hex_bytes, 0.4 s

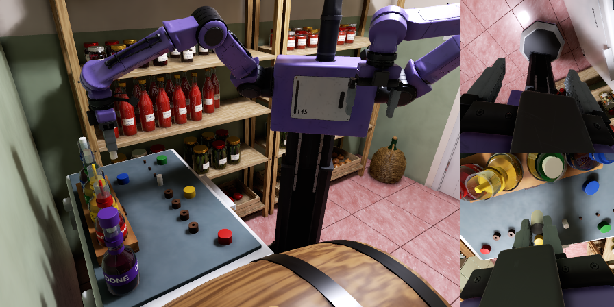R -364 413 832, 0 100 1, -47 -1 88, 20. L 374 283 778, 0 100 0, -98 0 18, 94. Base. Camera 1522, 0 47 88, 100 0 0

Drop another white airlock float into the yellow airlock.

A615A16AF808815784D3F800800800800800800000800800800
